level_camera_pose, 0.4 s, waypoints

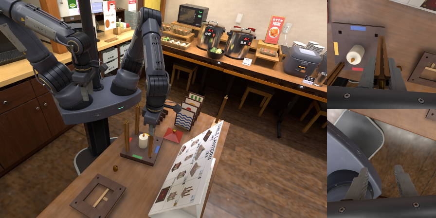R -280 460 649, 1 100 0, -6 0 -100, 42. L 12 536 536, 0 100 1, -27 0 -96, 18. Base. Camera 772, 7 61 79, 99 -11 0
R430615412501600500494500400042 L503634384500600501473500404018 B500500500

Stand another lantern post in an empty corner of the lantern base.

L503634384500600500473500404000
